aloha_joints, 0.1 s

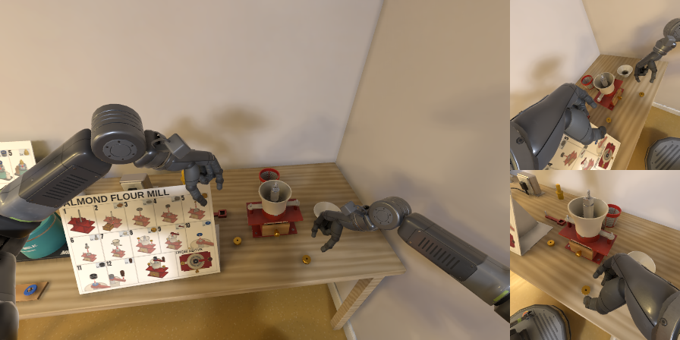R joints 57 38 -69 88 80 -55 23, 478 -81 124, -37 33 -87, 86 47 -19, 26, tips 15 18 125, 15 75 125, 6 43 74, -10 40 66, -21 39 60. L joints 53 62 -32 129 76 -83 46, 389 203 348, -7 -25 -97, -96 26 1, 26, tips 15 -18 124, 15 -75 126, 6 -43 74, -10 -40 66, -21 -39 60. Torso joints 350. Base. Camera 80 22 693, 75 19 -63, 24 -97 0
[0.931, 1.081, -0.550, 2.258, 1.334, -1.451, 0.801, 0.27, 0.015, -0.018, 0.124, 0.015, -0.075, 0.126, 0.006, -0.043, 0.074, -0.010, -0.040, 0.066, -0.021, -0.039, 0.060, 0.986, 0.666, -1.201, 1.537, 1.402, -0.954, 0.401, 0.27, 0.015, 0.018, 0.125, 0.015, 0.075, 0.125, 0.006, 0.043, 0.074, -0.010, 0.040, 0.066, -0.021, 0.039, 0.060, 0.350, 0.000, 0.000, 0.000]

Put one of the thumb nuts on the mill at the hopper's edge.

[0.931, 1.080, -0.551, 2.256, 1.333, -1.451, 0.799, 0.27, 0.015, -0.018, 0.124, 0.015, -0.075, 0.125, 0.006, -0.043, 0.074, -0.010, -0.041, 0.065, -0.021, -0.039, 0.060, 0.837, 0.719, -1.214, 1.667, 1.028, -0.709, 0.658, 0.27, 0.016, 0.018, 0.125, 0.015, 0.075, 0.126, 0.006, 0.043, 0.075, -0.010, 0.040, 0.066, -0.021, 0.039, 0.060, 0.350, 0.000, 0.000, 0.000]
